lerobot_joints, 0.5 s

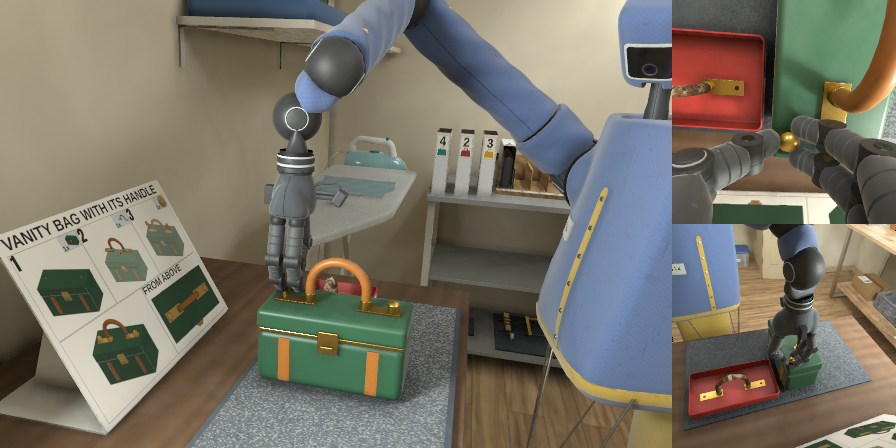R joints 130 1 -113 99 -60 36 106, 659 194 157, 0 1 -100, 11 99 1, 8, tips 0 -15 176, 15 15 177, -15 15 177. Torso joints 488. Camera 497 1051 496, 10 -96 -27, -99 -12 5
{"j1.pos": 130.1, "j2.pos": 0.9, "j3.pos": -113.4, "j4.pos": 99.2, "j5.pos": -60.4, "j6.pos": 35.7, "j7.pos": 106.1, "grip.pos": 5, "thumb_x.pos": 0.0, "thumb_y.pos": -14.9, "thumb_z.pos": 175.6, "index_x.pos": 15.2, "index_y.pos": 15.4, "index_z.pos": 177.1, "middle_x.pos": -15.2, "middle_y.pos": 15.3, "middle_z.pos": 177.2, "t1.pos": 488.2}

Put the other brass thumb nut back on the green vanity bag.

{"j1.pos": 130.5, "j2.pos": -0.4, "j3.pos": -112.1, "j4.pos": 97.0, "j5.pos": -62.0, "j6.pos": 37.2, "j7.pos": 113.0, "grip.pos": 0, "thumb_x.pos": 0.0, "thumb_y.pos": -8.7, "thumb_z.pos": 172.8, "index_x.pos": 15.2, "index_y.pos": 9.1, "index_z.pos": 175.2, "middle_x.pos": -15.2, "middle_y.pos": 11.6, "middle_z.pos": 176.1, "t1.pos": 488.3}
